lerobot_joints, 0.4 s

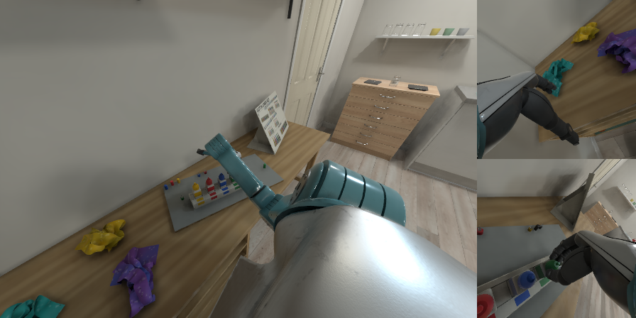R joints 19 25 16 109 -16 -114 63, 400 -522 888, 0 0 -100, -1 -100 0, 20, tips 15 30 124, 24 64 125, 6 66 125. L joints 12 9 -17 144 0 -114 19, 374 179 914, -6 0 -100, -100 0 6, 96, tips 15 12 123, 21 -106 124, 4 -106 125. Torso joints 302. Base. Head -60 38. Camera 113 -75 1370, 39 -68 -61, -87 -50 0
{"right_j1.pos": 19.0, "right_j2.pos": 25.4, "right_j3.pos": 16.1, "right_j4.pos": 109.2, "right_j5.pos": -15.7, "right_j6.pos": -114.4, "right_j7.pos": 62.6, "right_grip.pos": 21, "right_thumb_x.pos": 14.7, "right_thumb_y.pos": 29.8, "right_thumb_z.pos": 123.8, "right_index_x.pos": 23.8, "right_index_y.pos": 64.2, "right_index_z.pos": 124.8, "right_middle_x.pos": 6.2, "right_middle_y.pos": 65.6, "right_middle_z.pos": 125.3, "left_j1.pos": 12.1, "left_j2.pos": 9.2, "left_j3.pos": -16.8, "left_j4.pos": 143.8, "left_j5.pos": -0.3, "left_j6.pos": -113.7, "left_j7.pos": 18.9, "left_grip.pos": 100, "left_thumb_x.pos": 15.1, "left_thumb_y.pos": 12.0, "left_thumb_z.pos": 123.1, "left_index_x.pos": 21.2, "left_index_y.pos": -105.7, "left_index_z.pos": 124.2, "left_middle_x.pos": 4.1, "left_middle_y.pos": -106.2, "left_middle_z.pos": 125.3, "t1.pos": 301.8, "forward.pos": 0.0, "left.pos": 0.0, "turn_left.pos": 0.0, "pan.pos": -60.1, "tilt.pos": 37.9}

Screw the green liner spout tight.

{"right_j1.pos": 5.9, "right_j2.pos": 30.7, "right_j3.pos": 24.6, "right_j4.pos": 117.0, "right_j5.pos": 8.0, "right_j6.pos": -96.7, "right_j7.pos": 38.5, "right_grip.pos": 28, "right_thumb_x.pos": 15.0, "right_thumb_y.pos": 25.8, "right_thumb_z.pos": 123.9, "right_index_x.pos": 23.8, "right_index_y.pos": 67.9, "right_index_z.pos": 124.9, "right_middle_x.pos": 6.1, "right_middle_y.pos": 69.4, "right_middle_z.pos": 125.4, "left_j1.pos": 12.2, "left_j2.pos": 9.2, "left_j3.pos": -16.7, "left_j4.pos": 143.8, "left_j5.pos": -0.3, "left_j6.pos": -113.7, "left_j7.pos": 18.8, "left_grip.pos": 100, "left_thumb_x.pos": 15.1, "left_thumb_y.pos": 12.0, "left_thumb_z.pos": 123.1, "left_index_x.pos": 21.2, "left_index_y.pos": -105.7, "left_index_z.pos": 124.2, "left_middle_x.pos": 4.1, "left_middle_y.pos": -106.2, "left_middle_z.pos": 125.3, "t1.pos": 301.7, "forward.pos": -0.1, "left.pos": -0.2, "turn_left.pos": 0.0, "pan.pos": -60.1, "tilt.pos": 37.9}
